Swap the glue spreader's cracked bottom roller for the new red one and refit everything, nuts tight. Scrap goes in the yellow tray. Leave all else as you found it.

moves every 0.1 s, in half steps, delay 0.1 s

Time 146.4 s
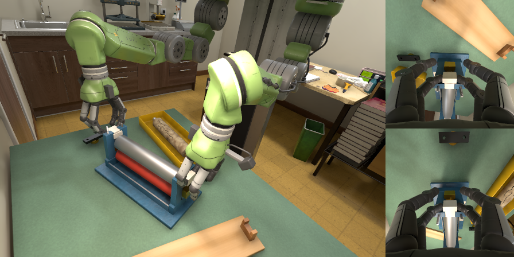C533 R447583376509599494558500582040t518472647i518528646m482520646r482480645e484536443 L512583330488599508443500418052t518534646i518466646m482480644r482520645e564538387

Rm500501500r500499500 Lm500499500r500501500
Rt500498500i500502500m500501500r500499500 Lt500502500i500498500m500499500r500501500
Rt500497500i500503500m500501500r500498500 Lt500503500i500497500m500498500r500501500
R502498502t500497500i500504500m500502500r500498500 Lt500504500i500496500m500498500r500502500
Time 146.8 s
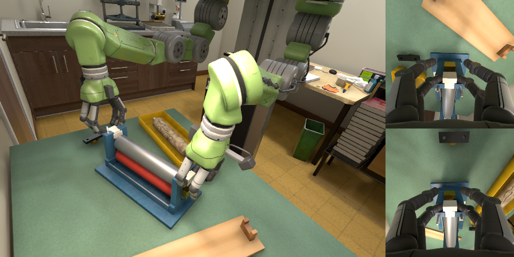C533 R447583376509599494558500582042t518471647i518529646m482522646r482478646e484536443 L512583330488599508443500418053t518535646i518465646m482478645r482522645e564538387

R500496504t500494500i500506500m500507500r500493500 L504498500t500506500i500494500m500492500r500508500
R494494508t500490500i500510500m500516500r500484500 L516492492t500510500i500489500m500478501r500519501
R488492514t500485500i500515500m500520501r500480501 L532486483t500514500i500485500m500473501r500524501
R479496519t500484500i500517500m500521501r500479501 L547488473498500498500i500489500m500480501r500519501
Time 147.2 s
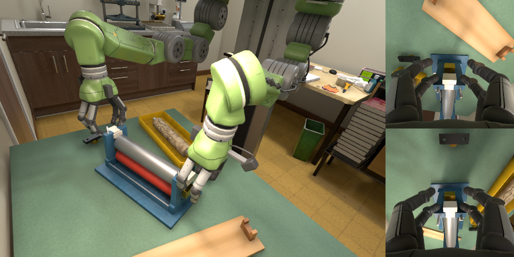C533 R445583377509599494558500582059t518462647i518537647m482533646r482467646e484536443 L514583329488599508443500418071t518544646i518457646m482464646r482535646e564537387

R475502525t500490500i500511500m500514500 L555496471t500505500i500495500m500491500
R473512527500500502500i500505500 L548506491498500498500t500500501i500501500
R469522531502500502500 L540514515498502496500i500501500r500502500
R461532539502500502500 L527522545498502496500t500499500
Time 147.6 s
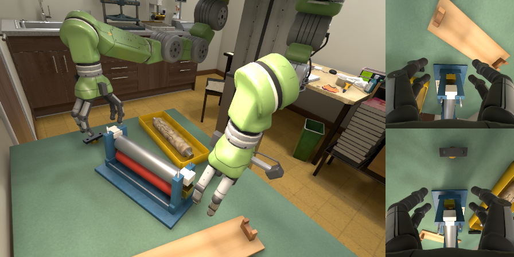C533 R440584382509599494558500582084t518450647i518550647m482550647r482451647e482536446 L523583325490599506443499418085t518551647i518450647m482451646r482549647e569537385

R453536545502500504500 L516528566498500496500
R449542549502500504500 L512540592498500496500
R451542549502500504500 L513546610498500494500e526550585
R457536543502500504500 L513548610498502494500
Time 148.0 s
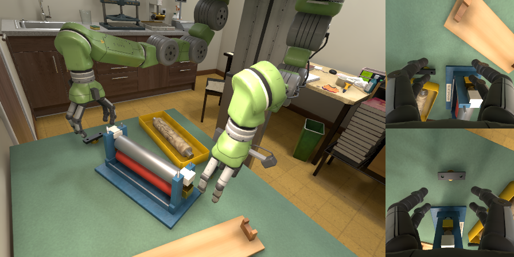C533 R430593391507600496558500582084t518450647i518550647m482550647r482450647e478540450 L527590340492600504443499418084t518550646i518450647m482450646r482550647e574546397

R465526535502500504500 L513544600
R475520525 L510536576500500496500
R486512514 L507522550
R494506506 L503510524
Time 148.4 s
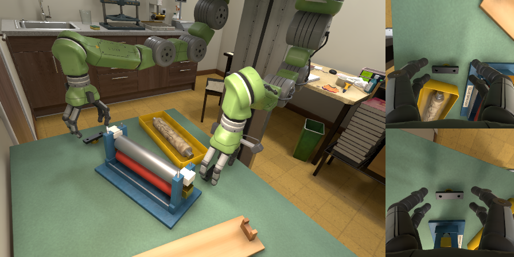C533 R423598397505600497557500582084t518450647i518550647m482550647r482450647e475543453 L530598358495600502442499418084t518550646i518450647m482450646r482550647e580555413

R500500502500502502500 L504504508
R502498502 L502500502
hold
hold
